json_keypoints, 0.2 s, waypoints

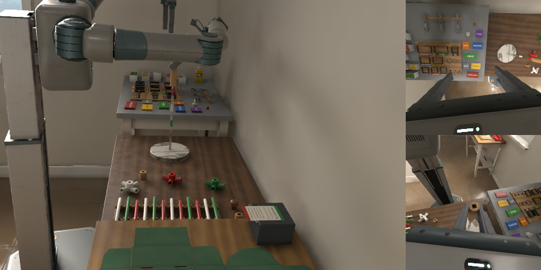R 488 142 437, -61 36 -71, 51 86 0, 26. L 534 491 550, 0 0 -100, 0 -100 0, 128. Base. Camera 82 -1501 803, 30 87 -38, 95 -30 8
{"right": {"points": [561.5, 99.0, 521.6, 476.4, 122.1, 437.1, 500.0, 162.0, 436.9]}, "left": {"points": [534.1, 491.0, 670.4, 533.9, 416.7, 550.6, 533.9, 564.7, 550.2]}, "base": [0.0, 0.0, 0.000]}

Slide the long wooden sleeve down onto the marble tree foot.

{"right": {"points": [561.1, 98.8, 507.7, 482.7, 133.2, 423.0, 493.0, 150.6, 423.0]}, "left": {"points": [534.2, 491.1, 670.3, 534.0, 416.9, 550.4, 533.9, 564.9, 550.2]}}
